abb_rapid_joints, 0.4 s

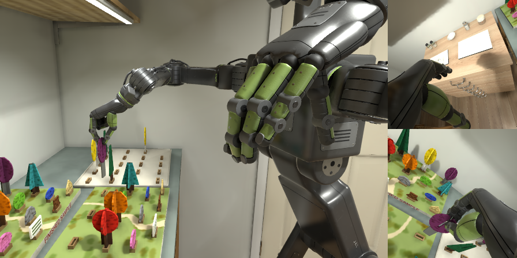R joints 90 62 -92 120 46 -80 83, 506 -278 1037, 11 -4 -99, 93 -34 12, 0, tips 16 39 123, 23 52 125, 6 50 125, -10 43 56, -22 42 51. L joints 102 88 -62 126 -89 92 -143, 359 360 1203, 0 0 -100, -100 0 0, 96, tips 15 12 123, 21 -106 124, 4 -106 125, -13 -107 122, -28 -104 102. Torso joints 470. Base. Camera 553 587 1282, -36 -90 -24, -93 37 2
T_ROB_R: MoveAbsJ [90.2,61.8,-92.2,120.0,45.6,-80.1,82.8], vmax, fine, tool0;
T_ROB_R: g_MoveTo 0.0;
T_ROB_R: Set_thumb [15.5,39.0,123.0];
T_ROB_R: Set_index [22.9,52.3,124.6];
T_ROB_R: Set_middle [5.8,50.4,124.7];
T_ROB_R: Set_ring [-10.0,43.0,55.8];
T_ROB_R: Set_little [-22.0,42.3,50.8];
T_ROB_L: MoveAbsJ [101.8,88.4,-62.4,125.9,-89.2,92.4,-142.7], vmax, fine, tool0;
T_ROB_L: g_MoveTo 96.0;
T_ROB_L: Set_thumb [15.0,12.0,123.1];
T_ROB_L: Set_index [21.1,-105.6,124.2];
T_ROB_L: Set_middle [4.0,-106.2,125.3];
T_ROB_L: Set_ring [-12.6,-106.9,121.5];
T_ROB_L: Set_little [-28.2,-104.4,102.2];
Set_torso [470.0];
Set_base [0.0,0.0,0.0];

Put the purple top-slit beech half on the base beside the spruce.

T_ROB_R: MoveAbsJ [87.7,61.0,-95.2,119.5,41.3,-77.6,86.0], vmax, fine, tool0;
T_ROB_R: g_MoveTo 0.6;
T_ROB_R: Set_thumb [18.9,73.9,103.0];
T_ROB_R: Set_index [19.1,33.8,115.1];
T_ROB_R: Set_middle [4.6,32.2,113.1];
T_ROB_R: Set_ring [-10.1,43.3,55.7];
T_ROB_R: Set_little [-21.7,42.3,50.7];
T_ROB_L: MoveAbsJ [101.8,88.5,-62.5,125.9,-89.2,92.3,-142.7], vmax, fine, tool0;
Set_base [-0.1,-0.1,0.0];
